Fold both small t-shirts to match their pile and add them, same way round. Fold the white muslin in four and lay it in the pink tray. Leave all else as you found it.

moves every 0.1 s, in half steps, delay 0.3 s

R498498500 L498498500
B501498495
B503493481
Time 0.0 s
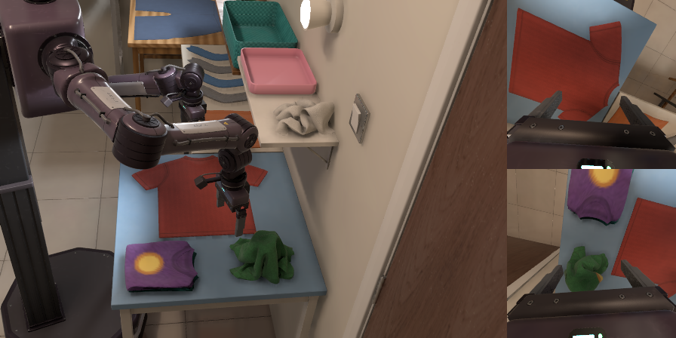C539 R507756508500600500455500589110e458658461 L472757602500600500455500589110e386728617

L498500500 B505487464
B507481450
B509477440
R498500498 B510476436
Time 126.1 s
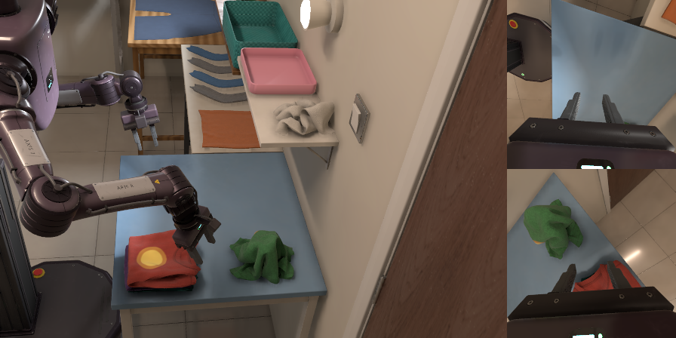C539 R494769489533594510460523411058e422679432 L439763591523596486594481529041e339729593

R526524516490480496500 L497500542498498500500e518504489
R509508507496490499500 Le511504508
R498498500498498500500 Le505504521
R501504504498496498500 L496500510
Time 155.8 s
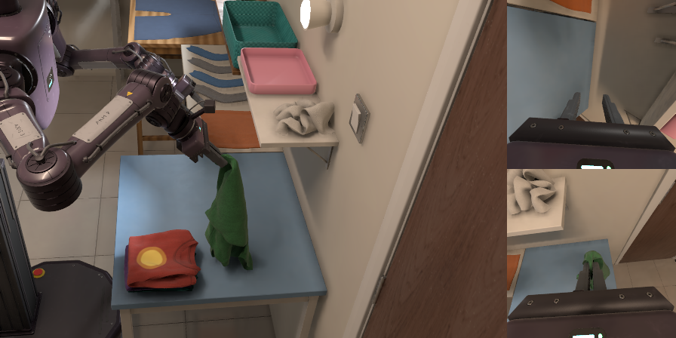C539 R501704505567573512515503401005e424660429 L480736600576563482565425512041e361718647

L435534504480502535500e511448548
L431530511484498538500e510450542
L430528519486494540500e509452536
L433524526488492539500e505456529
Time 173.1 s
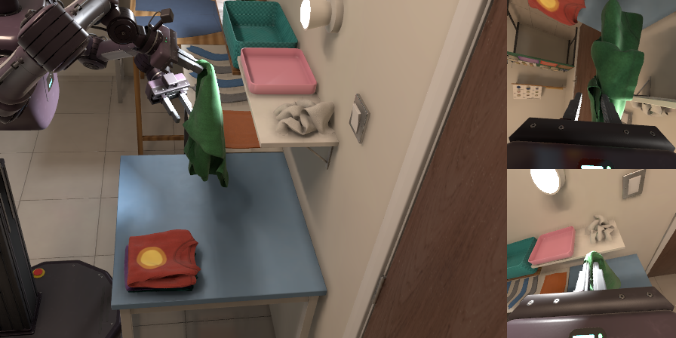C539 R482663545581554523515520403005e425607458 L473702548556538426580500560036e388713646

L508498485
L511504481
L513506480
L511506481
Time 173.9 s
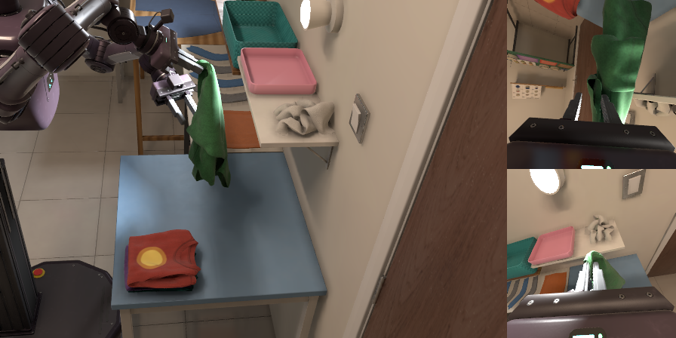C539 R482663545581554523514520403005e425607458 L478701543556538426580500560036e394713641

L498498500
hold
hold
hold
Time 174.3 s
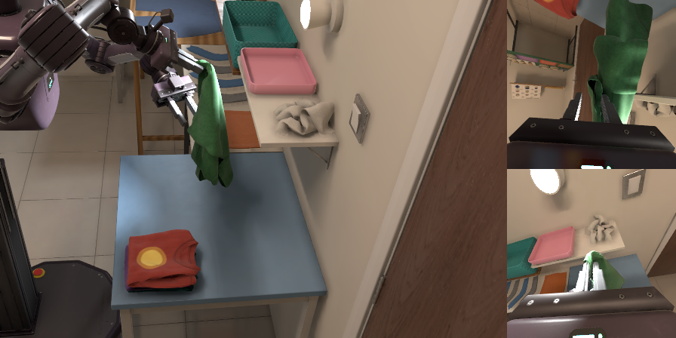C539 R482663545581554523515520403005e425607458 L478702542556538426580500560036e394713641

hold
hold
hold
hold
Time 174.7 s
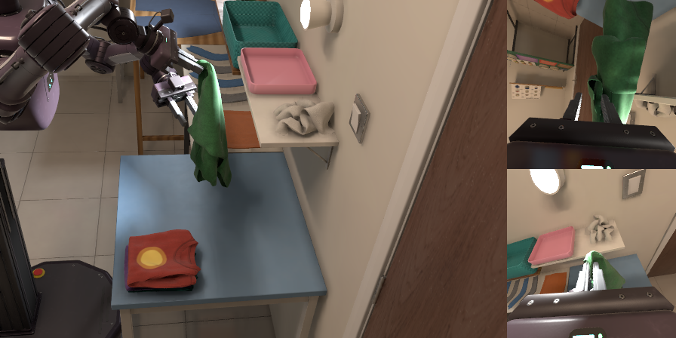C539 R482663545581554523515520403005e425607458 L478702542556538426580500560036e394713641

hold
hold
hold
hold
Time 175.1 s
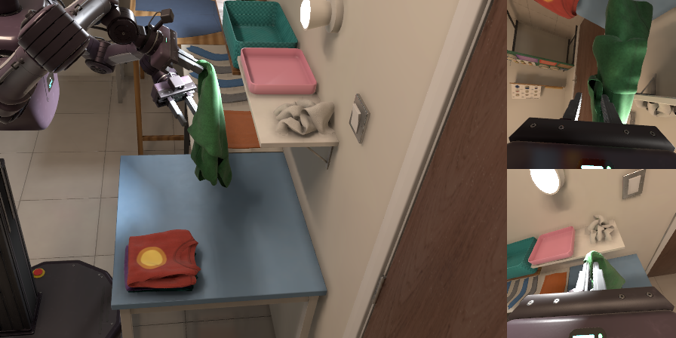C539 R482663545581554523515520403005e425607458 L478702542556538426580500560036e394713641

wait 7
L497498504
L497496508500500500503
L496494512
L498494514500500500504
L500496510
hold
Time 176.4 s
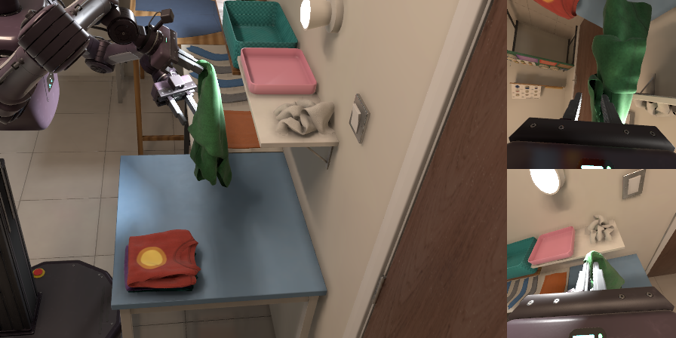C539 R482663545581554523515520403005e425607458 L478701544556538426580500560036e394713642

L500500498
L503502494
L504504490
L504506488
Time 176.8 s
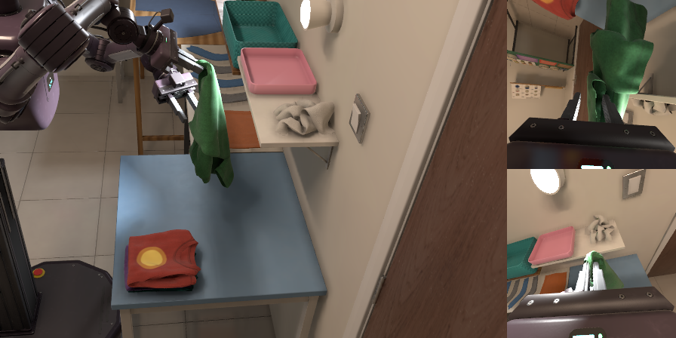C539 R482663545581554523515520403005e425607458 L478701545556538426580500560040e394712642

L504506488
L504506490
hold
hold
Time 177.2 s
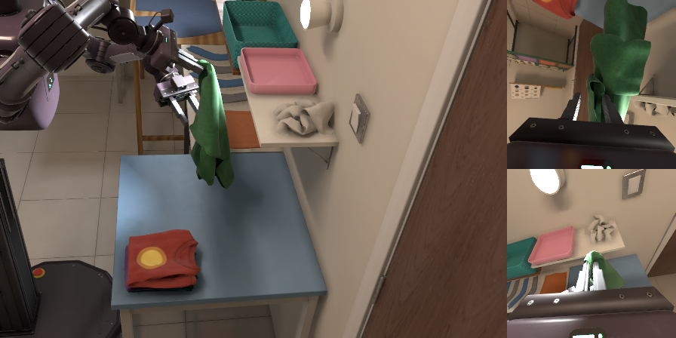C539 R482663545581554523514520403005e425607458 L480703543556538426580500560040e395713641

hold
hold
hold
hold
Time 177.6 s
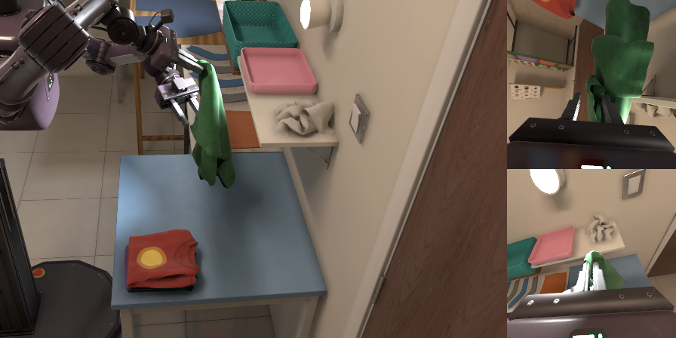C539 R482663545581554523515520403005e425607458 L480703542556538426580500560040e395713640

L498500498500500500492
L499500496500500500484
L501500496
L501500496500500498476
L501500496
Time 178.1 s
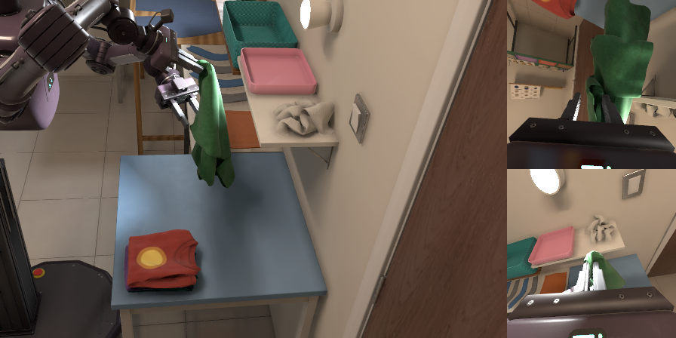C539 R482663545581554523515520403005e425607458 L480703542556538426580500560040e395713640

L498500498500500500492
L498500498
hold
hold
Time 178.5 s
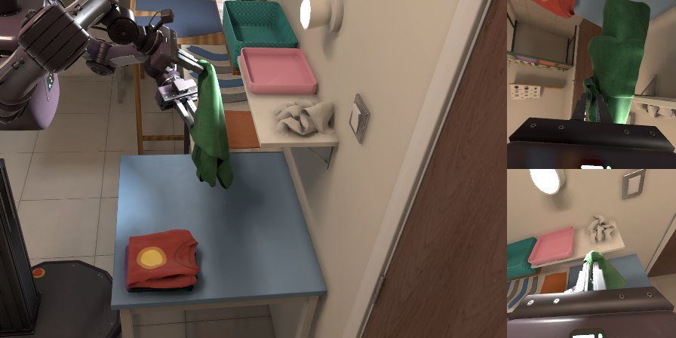C539 R482663545581554523515520403005e425607458 L481704541556537426580500560009e395714639

L498498500500500500495
hold
L498500498
hold
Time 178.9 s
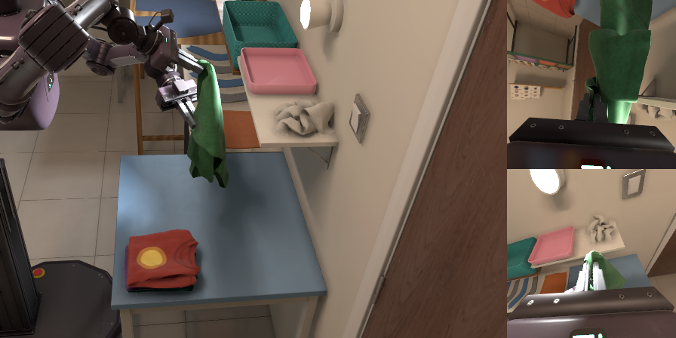C539 R482663545581554523515520403005e425607458 L481704541556538426580500560003e395714639

hold
L498498500
hold
hold
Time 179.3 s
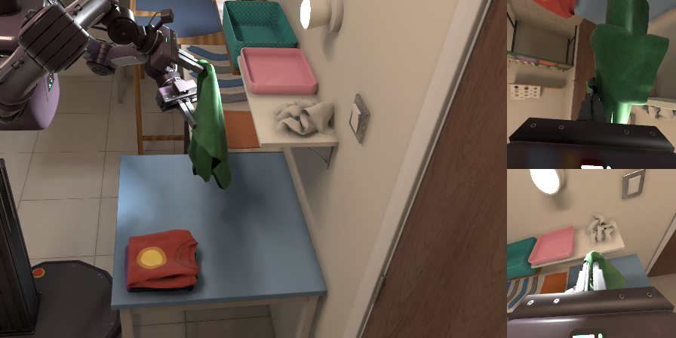C539 R482663545581554523515520403005e425607458 L481704541556538426580500560002e396714639

hold
hold
hold
hold
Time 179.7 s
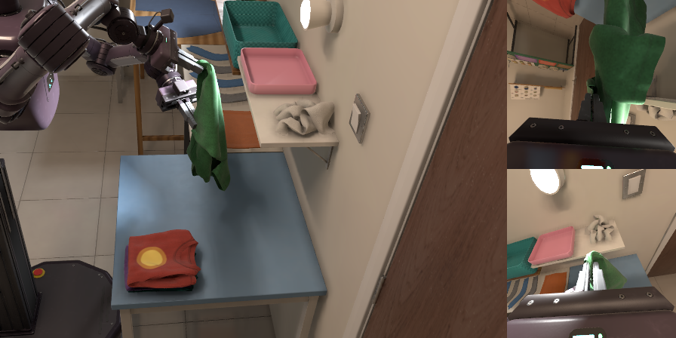C539 R482663545581554523515520403005e425607458 L481704541556538426580500560002e396714639

hold
hold
hold
hold
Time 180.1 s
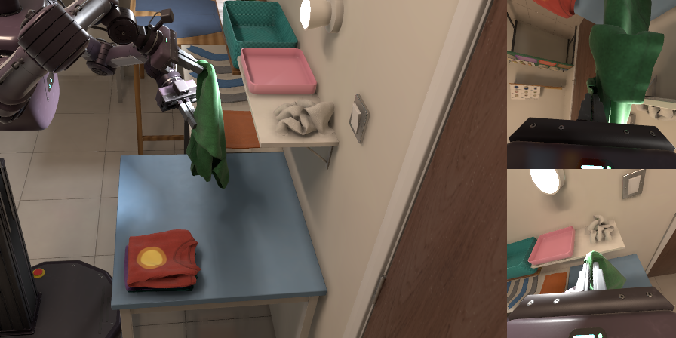C539 R482663545581554523515520403005e425607458 L481704541556538426580500560002e396714639

hold
hold
hold
hold
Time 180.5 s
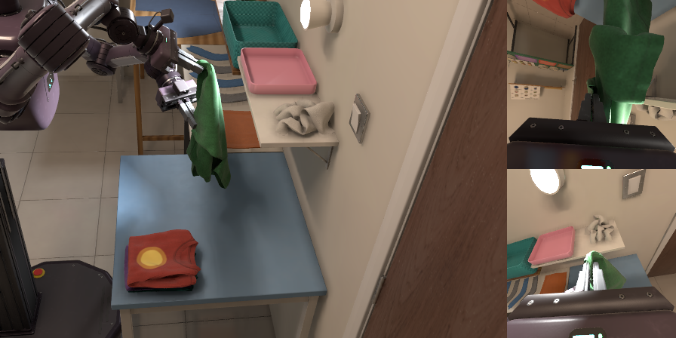C539 R482663545581554523515520403005e425607458 L481704541556538426580500560002e396714639

hold
hold
hold
hold
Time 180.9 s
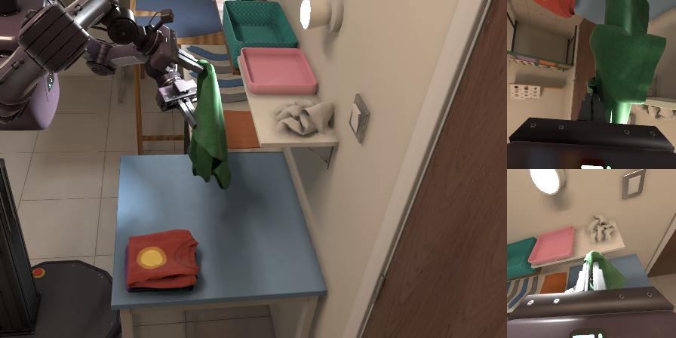C539 R482663545581554523515520403005e425607458 L481704541556538426580500560002e396714639

hold
hold
hold
hold
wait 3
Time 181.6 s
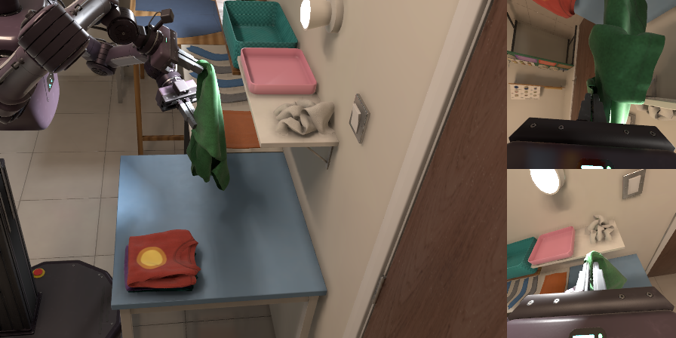C539 R482663545581554523515520403005e425607458 L481704541556538426580500560002e396714639

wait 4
L498498502
R494502499498498500500 L493498509504498501500
R492504497496496501500 L489498519506498503500
R489508494491492503500 L483494532509498506500
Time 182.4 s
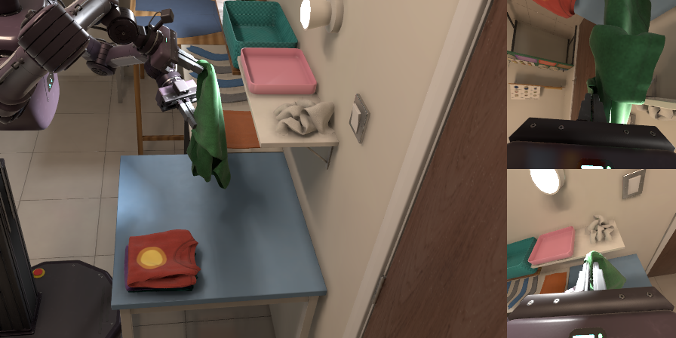C539 R482663545581554523515520403005e425607458 L481704541556538426580500560002e396714639

R487510494488490502500 L479494541511498508500
R487514494486490502500 L477494545513498508500
R487516494485488504500 L479492545513498508500
R487518494487488504500 L479490545515496508500
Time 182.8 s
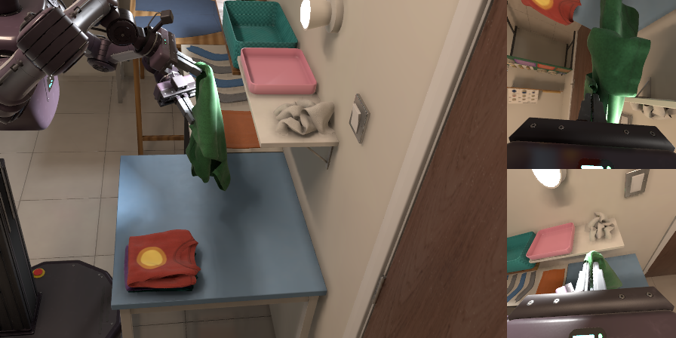C539 R481665544579557524520514403005e424608456 L478703547555544430579499562002e396710643

R489518494488488502500 L479490545515496506500
R489518494486488502500 L479488543517498505500e511456532
R488520496485486504500 L481488546520500501500e512442540
R488522500485484504500 L482486548525502498500e510436542
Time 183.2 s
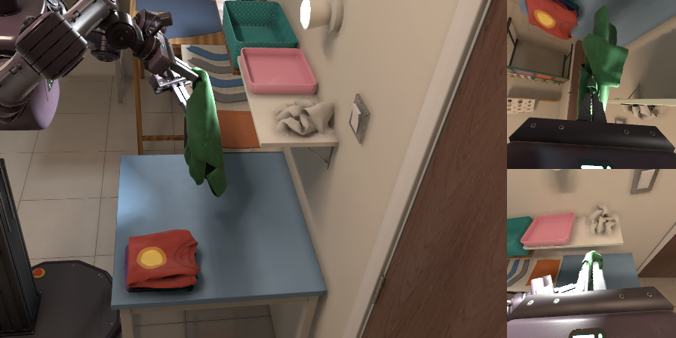C539 R478669543575561525528505404005e424609455 L474701558554554436577497563002e397704649

R488524502488484502500 L482484548527504494500e509432536
R488526502488484502500 L485480546527504494500e507434533
R488526502486484502500 L485480546527504494500e504438529
R489526504485484504500 L487480546530502493500e502440525
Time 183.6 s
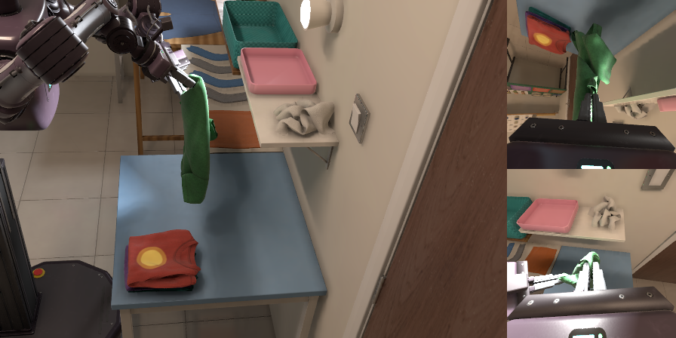C539 R476674543571566526539495408005e425610454 L470698568555564446578485561002e398691658

R489526506487484504500 L487482544530502493500e501442520
R489526506488482502500 L489484543527504494500e499446516
R489526504486482502500 L489486543529506495500e500450512
R491524505487480504500 L490486539530506493500e496450514
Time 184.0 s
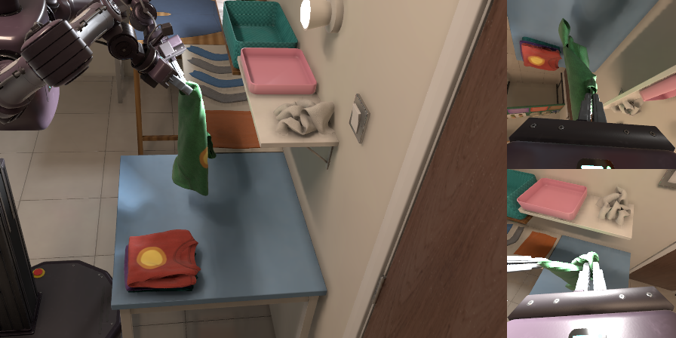C539 R475680544566570527550487414005e427612454 L468694578557571460578468554002e398677664

R493522507487478504500 L490488537529508495500e494444511
R491524505487478504500 L492490535529508495500e493442509
R491522505487480504500 L493492533527508494500e491448507
R493516503491484503500 L494494525521506497500e491460505
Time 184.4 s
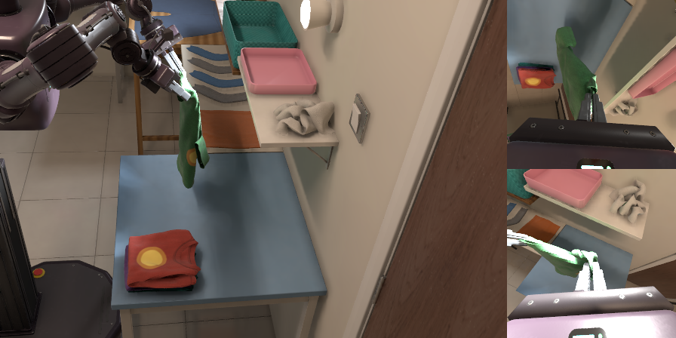C539 R473686546560575529563480425005e429613455 L466692588559576473578454542002e397665667

R495510503494488501500e506500499 L495494517514504498500e496470501
R498506502496494501500e502502502 L496496510509502497500
hold
hold
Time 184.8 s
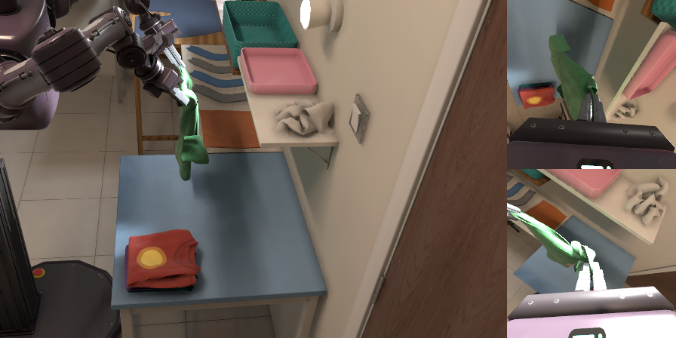C539 R472690547554578531572476435005e430614455 L465691594560578483579446530002e395655669

hold
hold
hold
L499498496
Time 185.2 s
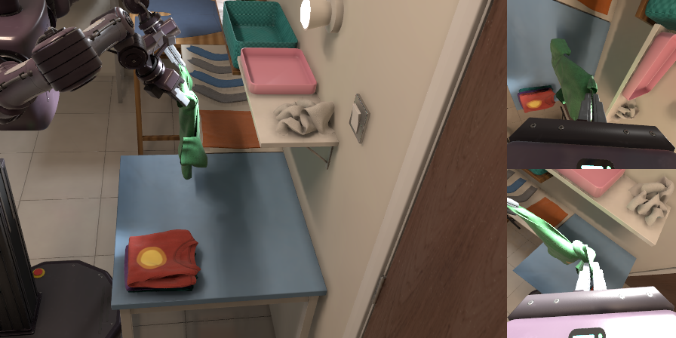C539 R472690547553579531573476436005e430615455 L465691594560578483578445529002e395656669

hold
L496498497
hold
hold
